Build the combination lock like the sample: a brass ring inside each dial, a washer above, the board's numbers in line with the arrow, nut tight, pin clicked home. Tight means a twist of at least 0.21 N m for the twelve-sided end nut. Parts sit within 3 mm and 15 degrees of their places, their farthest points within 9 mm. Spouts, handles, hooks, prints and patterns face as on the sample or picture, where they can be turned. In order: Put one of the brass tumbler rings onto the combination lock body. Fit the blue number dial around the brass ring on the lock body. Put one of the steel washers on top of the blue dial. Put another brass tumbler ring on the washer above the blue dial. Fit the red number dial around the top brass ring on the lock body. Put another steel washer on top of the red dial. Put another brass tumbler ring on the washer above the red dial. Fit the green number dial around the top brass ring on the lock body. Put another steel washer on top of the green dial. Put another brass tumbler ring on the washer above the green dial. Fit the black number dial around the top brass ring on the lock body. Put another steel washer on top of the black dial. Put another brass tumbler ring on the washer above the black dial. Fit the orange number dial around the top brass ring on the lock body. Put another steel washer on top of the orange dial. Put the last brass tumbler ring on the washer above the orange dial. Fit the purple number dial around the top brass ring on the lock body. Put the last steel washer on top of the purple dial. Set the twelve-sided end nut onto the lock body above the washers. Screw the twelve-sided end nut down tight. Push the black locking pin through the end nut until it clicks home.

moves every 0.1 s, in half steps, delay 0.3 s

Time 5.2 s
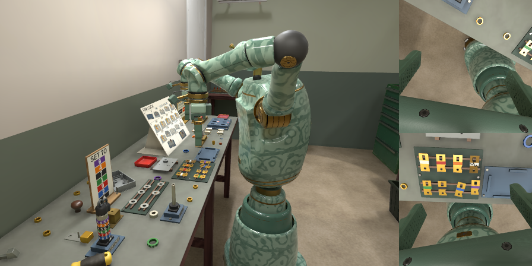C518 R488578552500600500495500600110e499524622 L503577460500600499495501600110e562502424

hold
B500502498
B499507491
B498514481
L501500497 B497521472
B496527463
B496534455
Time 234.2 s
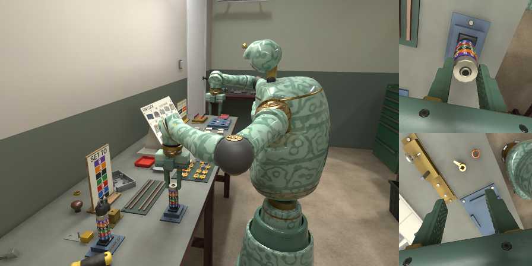C518 R527597630500600500589500454050e594550653 L482617448499600500587500451030e526562390

L502500499500616500500
L502500499500592500500
L502500499500548500500
hold
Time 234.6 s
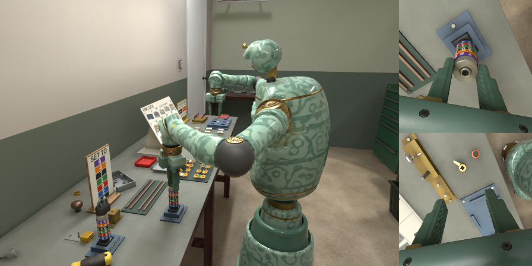C518 R527597630500600500589499453050e594550653 L482617448500600500523500403030e526564390

hold
L502500499500534500500
L502500499500562500500
L502500499500552500500e500496500
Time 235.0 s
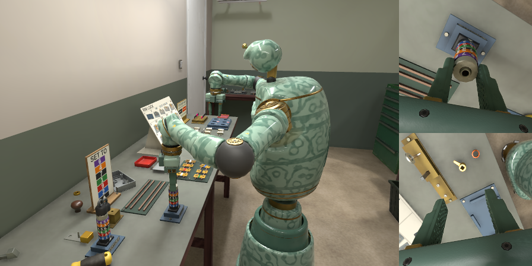C518 R527597630500600500589499454050e594550653 L482617448500600500503500400030e526564390

hold
hold
hold
L500500500500504500520
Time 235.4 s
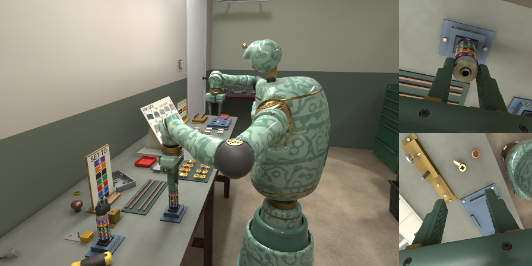C518 R527596630500600500589500454050e594550653 L482617448500600500474500403030e526563390

hold
hold
hold
L500494500500498500500
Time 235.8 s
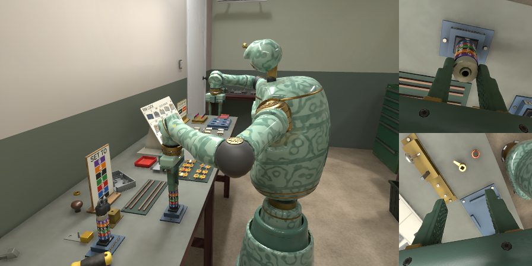C518 R527597630500600500589499454050e594550653 L482617448500600500473500404050e526564390

L498470501500494500500
L488446502500488500500
L454442509500470500500
L416452515499454498500
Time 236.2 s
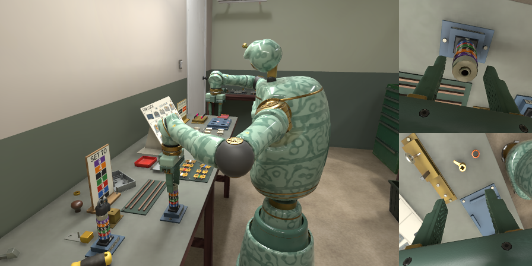C518 R527596630500600500589500454050e594550653 L481613448500600500476500403050e525563390

L392470520499444498500
L383484519500442500500
L383490502501442502500
L385492477499444503500
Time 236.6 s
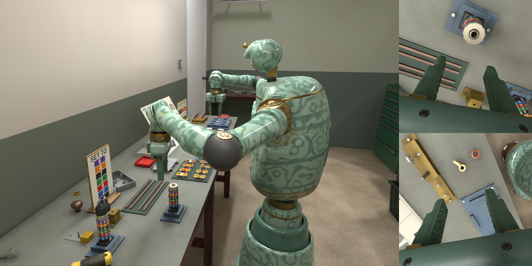C518 R526597630500600500589500453050e594550653 L464604451501600500508500400050e515561397

L395492448499444503500
L405494425499442503500
L412502416499442503500
L420512419499444503500
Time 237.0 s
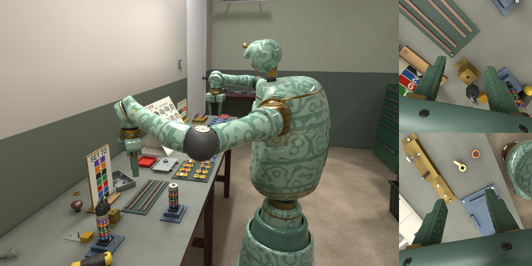C518 R527597630500600500589500454050e594550653 L441603445501600500547500412050e504561409

L446532443498454501500
L475548469498466501500
L493538488499482503500
L499514496499494503500
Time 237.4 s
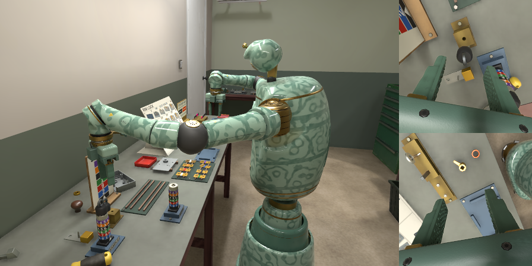C518 R527597630500600500589500454050e594550653 L427607431501600501575499434050e498560418

hold
hold
L501522497
L501546497
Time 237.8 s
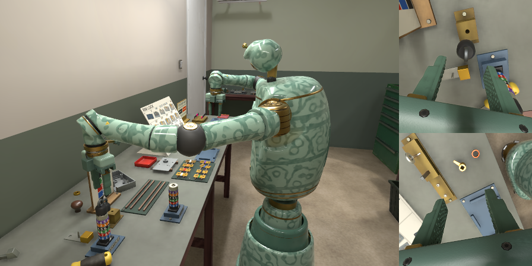C518 R527597630500600500589500453050e594550653 L427610431500600500578500438050e498562418

L502564499e503522497
L502566499
L502554499
L502536499
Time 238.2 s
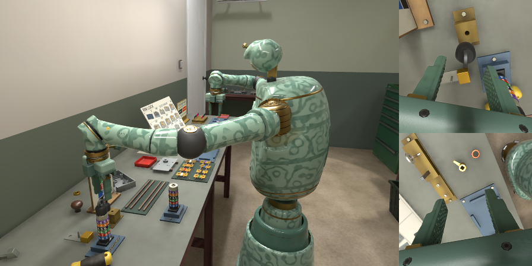C518 R527597630500600500589499454050e594550653 L427620430500600500578500438050e498565418

L500516500
hold
L500498500
hold
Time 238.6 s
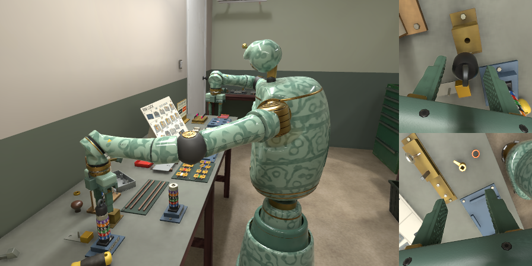C518 R527596630500600500589500454050e594550653 L427627430500600500578500438050e498569419

L502498499498498501460
L502498499500498500460
L500498500500500500464
hold
L500494500
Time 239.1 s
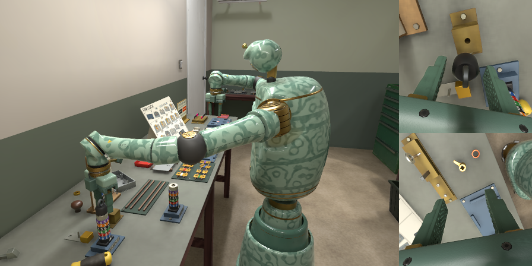C518 R527597630500600500589499454050e594550653 L427626430500600500579500439030e498569418

L502470499
L503440501
L503414501500496500500
L510404503500494500500
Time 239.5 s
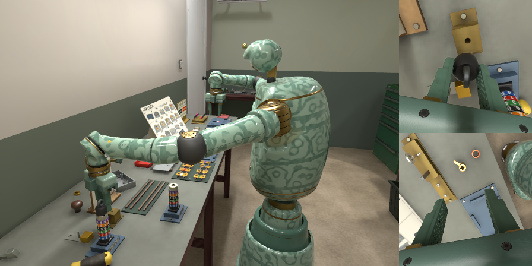C518 R527597630500600500589499454050e594550653 L427624430500600500579500438030e498568418

L534414511500492500500
L563432519502492499500
L585454526501492497500
L597472530501492497500
